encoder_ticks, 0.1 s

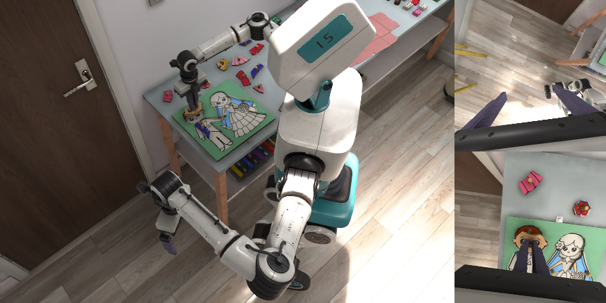R joints 87 33 -97 80 -91 82 -99, 538 -192 66, 1 0 -100, -56 -83 0, 10. L joints -3 112 16 113 116 -93 27, 349 405 266, 0 0 -100, 0 -100 0, 128. Torso joints 307. Base. Camera 84 754 1304, 17 -52 -84, -96 -28 -2
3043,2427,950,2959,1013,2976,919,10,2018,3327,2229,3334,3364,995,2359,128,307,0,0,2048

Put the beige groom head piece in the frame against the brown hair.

3030,2417,944,2971,1001,2964,931,0,2018,3327,2229,3334,3364,995,2359,128,307,0,0,2048
